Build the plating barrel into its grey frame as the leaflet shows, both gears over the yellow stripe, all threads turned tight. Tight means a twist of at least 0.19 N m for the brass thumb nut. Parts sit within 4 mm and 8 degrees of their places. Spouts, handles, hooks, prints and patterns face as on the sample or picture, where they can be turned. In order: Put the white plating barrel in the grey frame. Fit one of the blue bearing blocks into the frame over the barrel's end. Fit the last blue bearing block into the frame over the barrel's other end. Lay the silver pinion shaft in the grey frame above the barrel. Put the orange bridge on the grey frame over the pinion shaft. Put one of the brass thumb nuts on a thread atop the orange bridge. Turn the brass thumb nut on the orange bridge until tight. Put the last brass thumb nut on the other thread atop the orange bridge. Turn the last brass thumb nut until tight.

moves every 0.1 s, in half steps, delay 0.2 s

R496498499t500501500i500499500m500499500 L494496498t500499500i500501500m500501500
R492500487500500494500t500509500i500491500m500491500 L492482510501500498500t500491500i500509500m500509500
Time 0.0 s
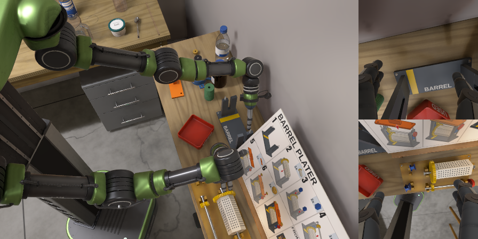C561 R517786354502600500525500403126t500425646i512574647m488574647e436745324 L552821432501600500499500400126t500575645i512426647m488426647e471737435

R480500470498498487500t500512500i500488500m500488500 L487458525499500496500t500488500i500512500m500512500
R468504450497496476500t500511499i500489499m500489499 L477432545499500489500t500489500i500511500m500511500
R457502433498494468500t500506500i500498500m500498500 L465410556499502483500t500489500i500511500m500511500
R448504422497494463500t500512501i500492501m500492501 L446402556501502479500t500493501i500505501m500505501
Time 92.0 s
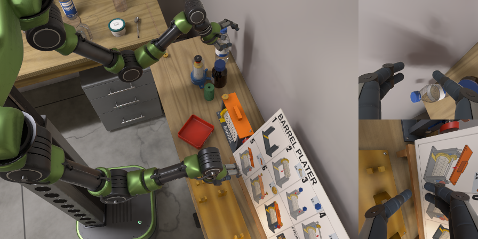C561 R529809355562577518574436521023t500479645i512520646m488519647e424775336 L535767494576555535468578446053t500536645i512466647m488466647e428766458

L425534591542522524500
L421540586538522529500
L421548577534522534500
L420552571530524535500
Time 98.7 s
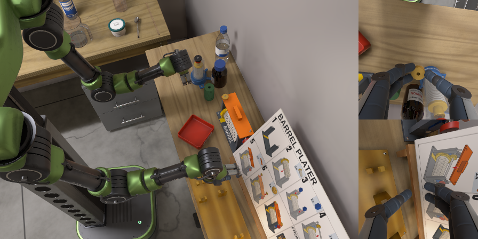C561 R529809355562577518574436521023t500479645i512520646m488519647e424775336 L486813472511599504472500596018t500520645i512486647m488484646e401779443

L558446387503532497500
L556446388503532497500
L558444389501532498500
L561446389501532498500
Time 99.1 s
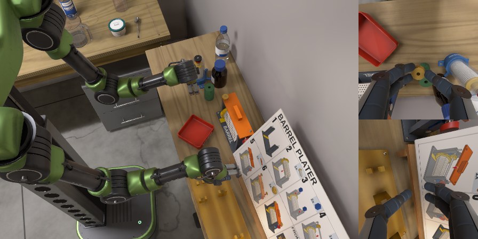C561 R529809355562577518574436521023t500479645i512520646m488519647e424775336 L496805454514599503491499600018t500520645i512486647m488484646e408777439

L565448390503534500500
L568452393503536500500
L572454394502536501500
L577458398500538503500
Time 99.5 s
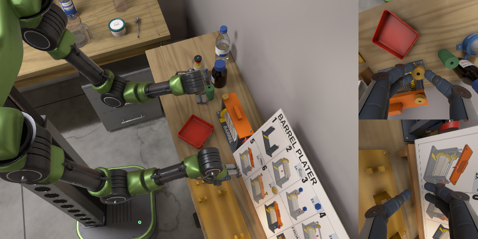C561 R529809355562577518574436521023t500479645i512520646m488519647e424775336 L506796435515599502510497599018t500520645i512486647m488484646e417773432

L583462400502540504500
L591470406502542507500
L597478414504544508500
L602486424502544510500
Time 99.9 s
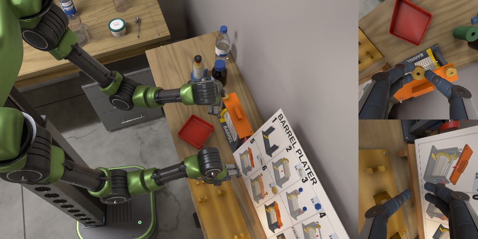C561 R529809355562577518574436521023t500479645i512520646m488519647e424775336 L519789417513599500531496595018t500520645i512486647m488484646e429765424

L605498436504544511500
L605508449503542513500
L588520466503536513500
L562532481501526508500
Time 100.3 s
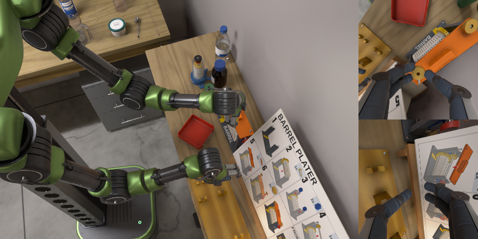C561 R529809355562577518574436521023t500479645i512520646m488519647e424775336 L536787404506600500554497584018t500520645i512486647m488484646e444752417

L535534492501516506500
hold
hold
hold
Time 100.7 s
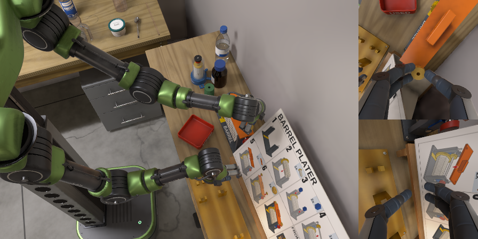C561 R529809355562577518574436521023t500479645i512520646m488519647e424775336 L549791399500600501568500573018t500520645i512486647m488484646e455736414

L496500505
hold
hold
hold
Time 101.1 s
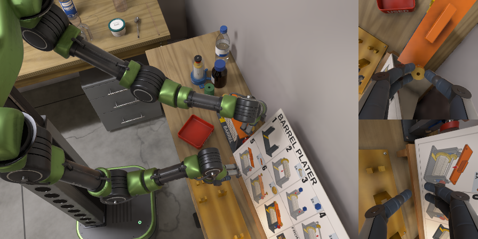C561 R529809355562577518574436521023t500479645i512520646m488519647e424775336 L550793399499600501569500572018t500520645i512486647m488484646e456735414

hold
L496498505
hold
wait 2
L496502502497500500500
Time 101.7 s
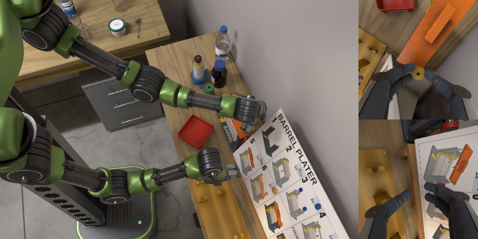C561 R529809355562577518574436521023t500479645i512520646m488519647e424775336 L550793399500600501569500572018t500520645i512486647m488484646e455735414

L496506502
L496510502497500503500
L496512502499500502500
L496512502
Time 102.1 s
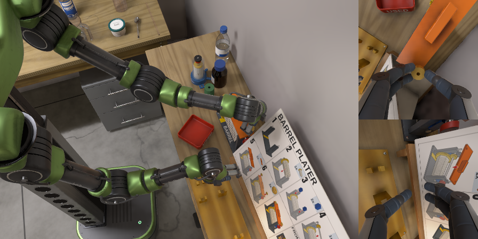C561 R529809355562577518574436521023t500479645i512520646m488519647e424775336 L550794399499600500569501572018t500520645i512486647m488484646e455735414

L496514502
hold
hold
hold
